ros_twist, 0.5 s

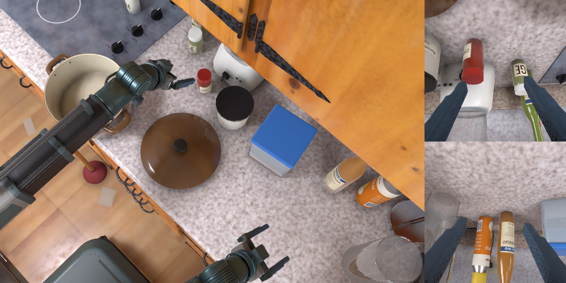R 627 -328 161, 68 -19 -71, 27 96 0, 80. L 806 185 145, 63 6 -77, -9 100 0, 80. Camera 436 -258 1209, 25 20 -95, 69 -73 3

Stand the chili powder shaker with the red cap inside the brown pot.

right_twist: {linear: {x: 0.001, y: 0.000, z: 0.000}, angular: {x: 0.00, y: 0.00, z: 0.00}}
right_gripper: {position: 0.080}
left_twist: {linear: {x: 0.128, y: -0.077, z: -0.002}, angular: {x: 0.00, y: 0.02, z: -0.22}}
left_gripper: {position: 0.080}
